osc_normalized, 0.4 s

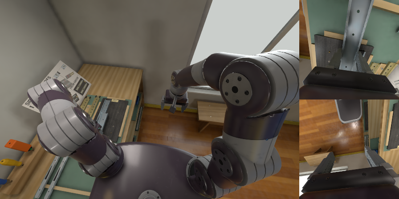R 344 -60 332, 0 0 -100, 0 100 0, 94. L 221 394 91, -1 1 -100, -4 100 1, 45. Base. Camera 11 12 889, 55 8 -83, 15 -99 0

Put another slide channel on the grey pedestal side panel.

[0.004, 0.000, -0.001, 0.000, 0.000, 0.000, -1.00, 0.617, -0.310, -0.005, 0.004, -0.008, 0.012, 0.18, 0.000, 0.000, 0.000]
